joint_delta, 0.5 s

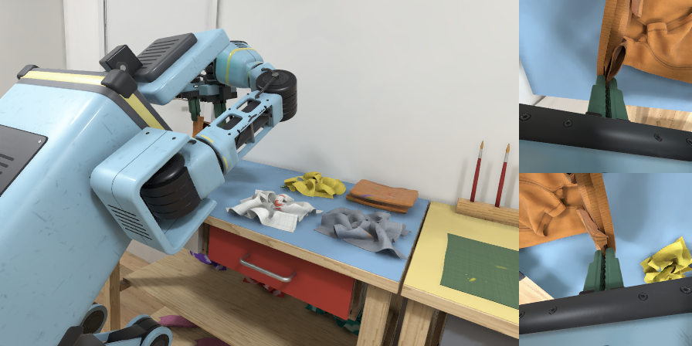R joints 163 15 -82 83 108 -108 -2, 529 -48 970, 18 -6 -98, 94 -27 19, 3. L joints 157 21 -75 82 103 -108 -41, 566 92 973, 19 -6 -98, -94 27 -19, 3. Torso joints 159. Base. Camera -281 -657 1058, 85 47 -23, 50 -86 9

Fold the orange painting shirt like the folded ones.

R489513492462469500442497 L505447474406482518452497 B472519499
